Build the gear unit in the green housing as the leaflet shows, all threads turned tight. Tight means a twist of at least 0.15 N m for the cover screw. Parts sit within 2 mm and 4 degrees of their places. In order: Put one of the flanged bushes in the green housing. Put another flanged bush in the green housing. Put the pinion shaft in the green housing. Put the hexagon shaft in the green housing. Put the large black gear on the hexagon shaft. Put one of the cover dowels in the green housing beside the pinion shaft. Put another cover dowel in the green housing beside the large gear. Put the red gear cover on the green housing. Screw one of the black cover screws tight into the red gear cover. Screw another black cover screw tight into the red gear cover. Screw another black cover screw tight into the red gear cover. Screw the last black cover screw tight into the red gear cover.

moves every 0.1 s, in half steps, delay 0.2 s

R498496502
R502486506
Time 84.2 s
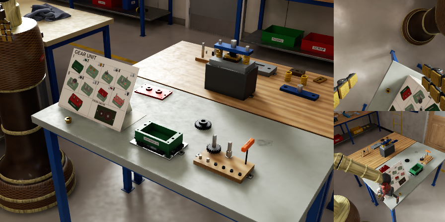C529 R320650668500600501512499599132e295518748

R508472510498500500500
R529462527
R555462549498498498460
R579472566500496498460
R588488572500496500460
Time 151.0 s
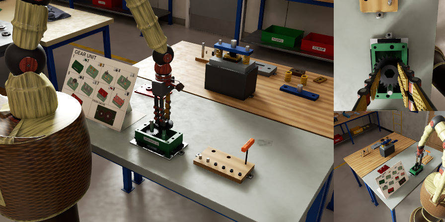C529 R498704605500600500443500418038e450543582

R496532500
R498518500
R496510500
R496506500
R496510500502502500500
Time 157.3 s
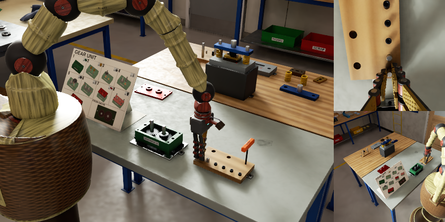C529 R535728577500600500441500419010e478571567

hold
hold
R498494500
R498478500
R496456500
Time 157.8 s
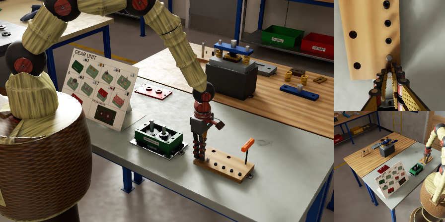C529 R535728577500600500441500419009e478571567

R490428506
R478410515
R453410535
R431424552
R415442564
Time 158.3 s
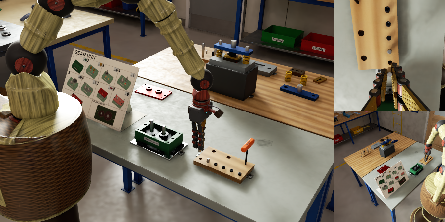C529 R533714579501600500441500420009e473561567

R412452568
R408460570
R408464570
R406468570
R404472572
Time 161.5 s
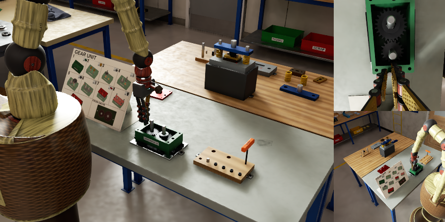C529 R478714622500600500441500419009e445549596

hold
R498502500
hold
hold
R498502500500500500511
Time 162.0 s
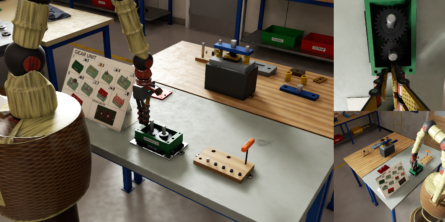C529 R478716622500600500441500419009e446550597

hold
hold
hold
hold
hold
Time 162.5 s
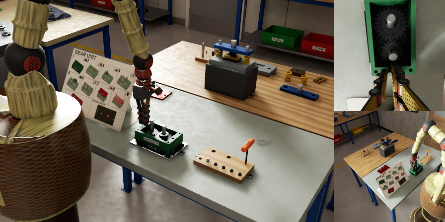C529 R478716622500600499441500420010e446550597

R498496496
hold
R498486498
R500468498
R506442494
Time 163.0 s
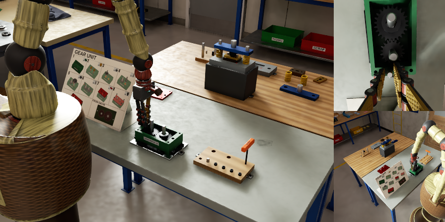C529 R478717622500600500441500419020e446550597

R518418484
R537416465
R565438445
R584470430500500502503
R596492424
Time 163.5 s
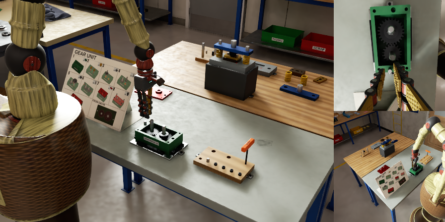C529 R482703619501600500441501419020e441541590

R598506424
R594516422
R592520424498500498500
R590522424
R590526426
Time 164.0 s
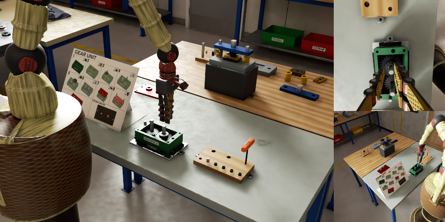C529 R504701602499600501441500419023e452543579

R590530426
R588536428
R586542430
R575548438
R565552447
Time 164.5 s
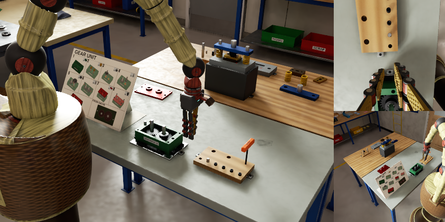C529 R528708583499600501441500419023e467554569

R543548463
R522536479
R508522492
R500514498
R498508500
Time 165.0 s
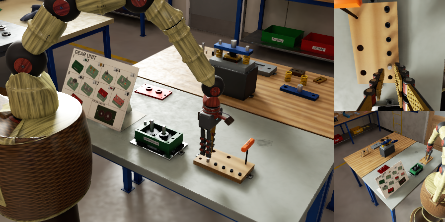C529 R542721572499600501441500419023e478567563

hold
hold
hold
hold
hold
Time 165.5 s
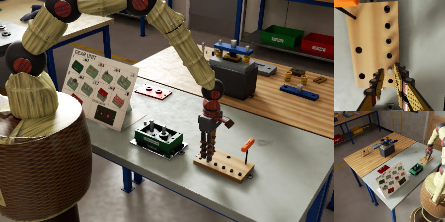C529 R543723572500600500441500419023e479569563

hold
R496496500
hold
R496496500
hold
R496496500
hold
R496498500
R496508500
R496520502
R498524502
R500518500
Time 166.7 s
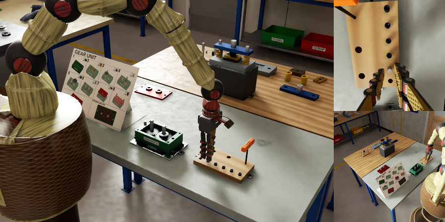C529 R542724572500600500441500419023e479570564

R498508500
hold
R496496500
hold
R496498498498500500477
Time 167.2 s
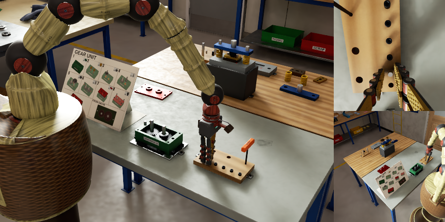C529 R542728572500600500441500419023e481573564

hold
R498496500
hold
hold
hold
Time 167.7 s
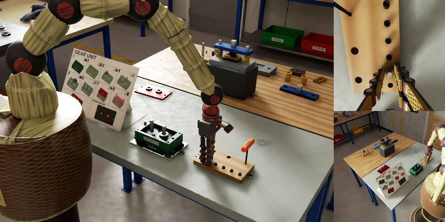C529 R542729572500600500441499419023e481573564

hold
hold
hold
hold
R496494500
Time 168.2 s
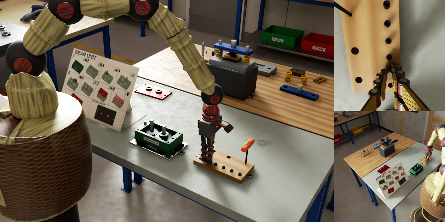C529 R542728572500600500441499419009e481573564

R496478500
R496460500
R494438502
R486426508
R463428523
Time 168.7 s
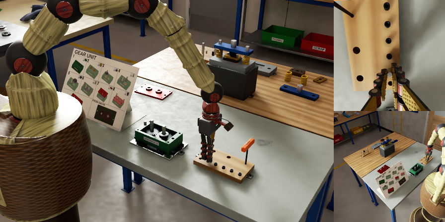C529 R542725572500600500441500419009e479571564

R437440543
R415458556
R409468562
R405480562
R409486562
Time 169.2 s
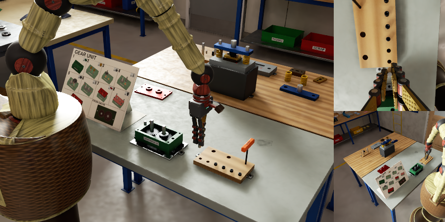C529 R532710579501600499441500419009e469556568

R417496554502498502500
R431506544
R453514529
R476514515
R490512506
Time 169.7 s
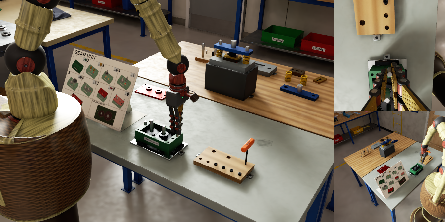C529 R511708593500600499441499419009e459549576

R496508502
hold
R496498500
hold
hold
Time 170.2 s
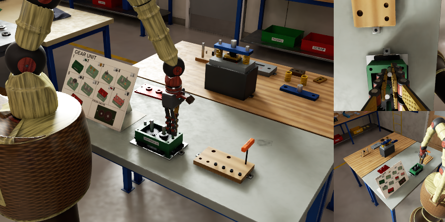C529 R508712596500600500442500419009e459550578

hold
R498500500
R496504500
R496506500
R496508500
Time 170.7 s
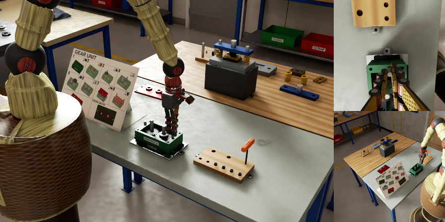C529 R508712596500600500441500419009e459551578

R498514500
R498518498
R496514500
R496506500
hold
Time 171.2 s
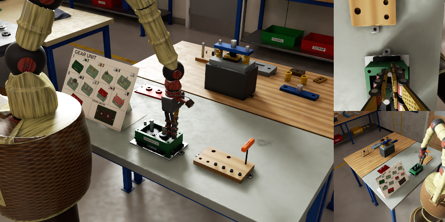C529 R508716596500600500442500419009e461553579

hold
hold
R496500500500500500511
hold
hold
hold
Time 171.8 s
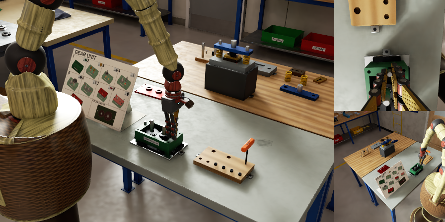C529 R508716596500600500441500419009e461554579

hold
hold
hold
hold
R498486498
R498470500
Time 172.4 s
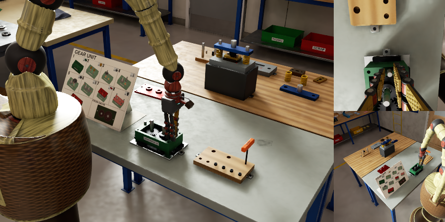C529 R508717596500600500441500419020e462554579

R500446512500508500500
R501424530500520500500
R505424558500536500500
R508442586500552500500
R510466606500564500540
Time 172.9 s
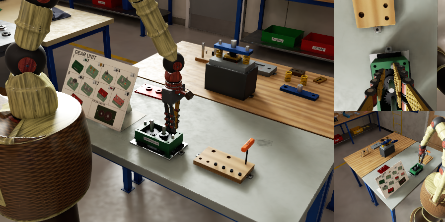C529 R508706599500600500434500424020e457548579

R509486614502570500540
R505498616502572500540
R499506614502572500540
R497510614502572500540
R493514614504574500540
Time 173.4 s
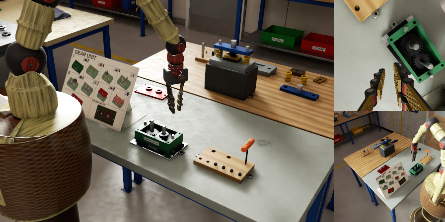C529 R511701626500600499404500472020e454548591

R489514614504574500540
R487514614502574500540
R483516612502574500540
R481516612502574500540
R477516610502574500540
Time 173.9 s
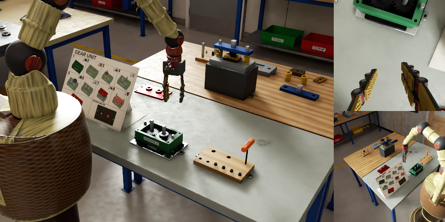C529 R509705655500600499406500535059e454557607

R475514609502572500540
R471516609504572500540
R470516609504572498534
R466516605502574500500
R462514605502574500500
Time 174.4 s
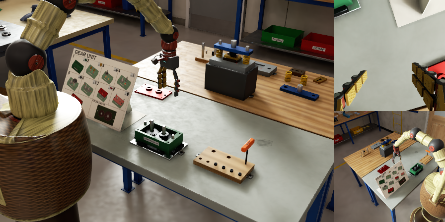C529 R504710683500600499445501584103e451569622

R460514603502572500500
R456516603504570500500
R454518599504570500500
R452520597504570500500
R454524589502564500500
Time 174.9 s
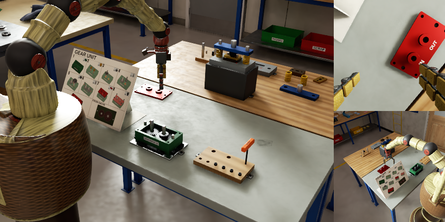C529 R494714710500600499506501600124e446583637

R458528575502554500500
R469528551502538500500
R481524530504522500500
R492516510504512500500
R498508502
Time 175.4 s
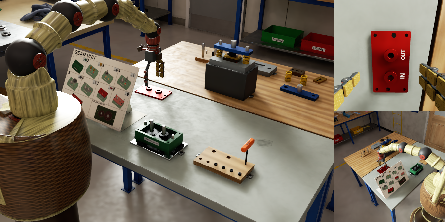C529 R484722730500600499550501586124e440600648

hold
R500498498
hold
hold
hold
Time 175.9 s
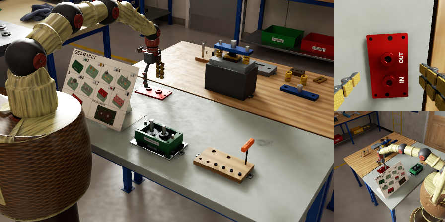C529 R483724731500600500553500585124e439604649

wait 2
R500494494
R502494492
hold
R500496492
hold
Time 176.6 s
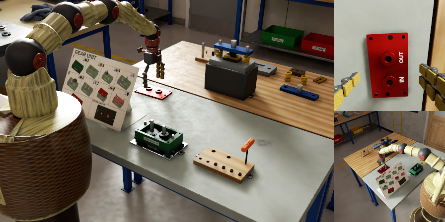C529 R484724731500600500553500585124e440603648

hold
R498498496
R498510496
R500526496
R500538496
R500540496
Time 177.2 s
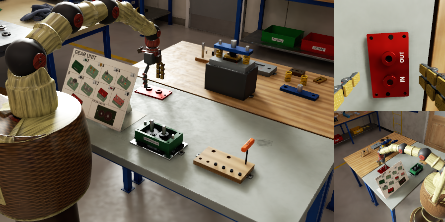C529 R484725731500600500553500585124e440604648

R498534496
R498526494
R498512496
R498504494
R500498496
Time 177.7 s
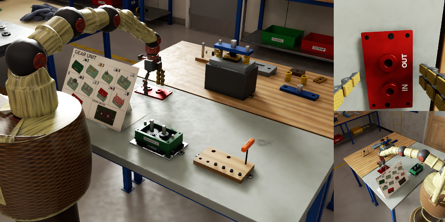C529 R484734731499600500553500585124e440612649

hold
R500496496500500500460
R500494496500500500460
R498494496500500500460
hold
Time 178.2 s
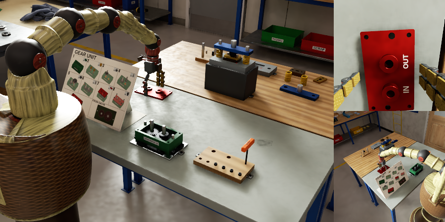C529 R484736730500600500553500585124e440613649

hold
R500496496500500500460
R500496496500500500460
R500496496500500500460
R498496496500500500490
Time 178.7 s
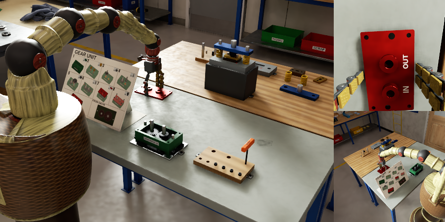C529 R484736730500600500553500585107e440613649

R498496496500500500490
R498496496500500500490
hold
R500496496
hold
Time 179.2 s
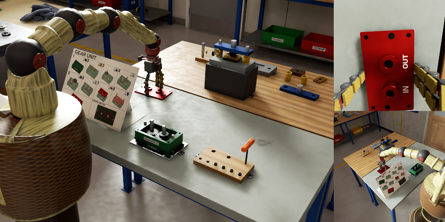C529 R484736730500600500553501585103e440613649

hold
hold
hold
R500480492502498500500
R506464488502494500500
R529444469502478500500
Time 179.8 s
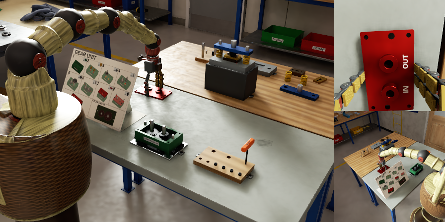C529 R484736730500600499553501585103e440614649

R551436445500460500500
R568438420500446500500
R572448412498438500500
R572458406498432498500
R566464403498430498500
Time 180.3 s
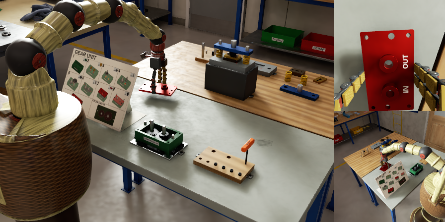C529 R492726721500600501530499595103e445599644

R560464399498428500500
R554462395498424500500
R549464389498422500500
R541464387498422498500
R531464385498420500500
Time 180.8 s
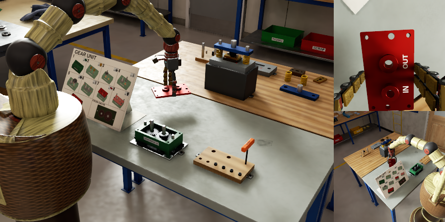C529 R508718697500600500468499595103e454584631

R521462384498418500500
R511464384498418500500
R503464384498418500500
R491464382498418500500
R483464384498420500500
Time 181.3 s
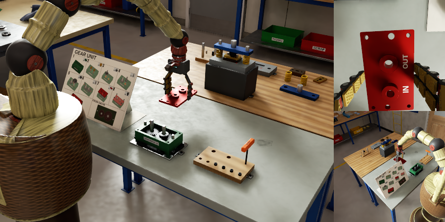C529 R516710669500600501414500551103e458568616

R473464385498422498500
R465466389496424500500
R457470389496424500500
R450476391496426500500
R442482395498428500500
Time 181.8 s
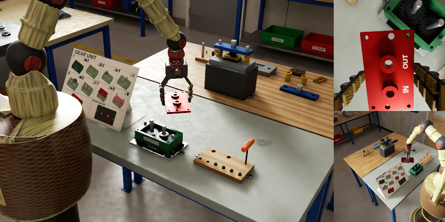C529 R511703640501600501401501483103e454553599

R438490401498432502500
R440502413498442502500
R450514429498452500500
R463522453498468500500
R481520478498484500500
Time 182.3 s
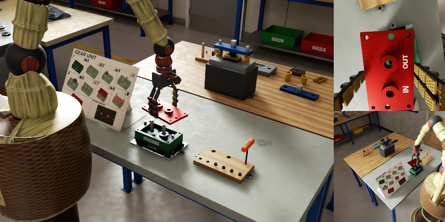C529 R498700615500600501429501430103e448542586

R492514492
R496506498
R498500498500500500500
hold
hold
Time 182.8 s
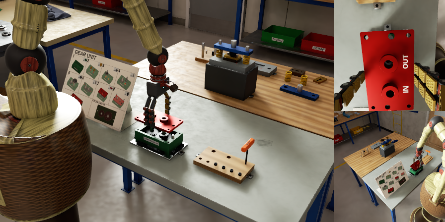C529 R493706608500600500440500420103e449544585

hold
hold
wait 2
R496494504
R494494504
hold
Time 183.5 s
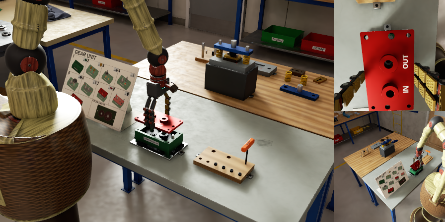C529 R493706608500600500441500420103e449544585

hold
hold
R498498498
R498502500
R498506500
R498510500
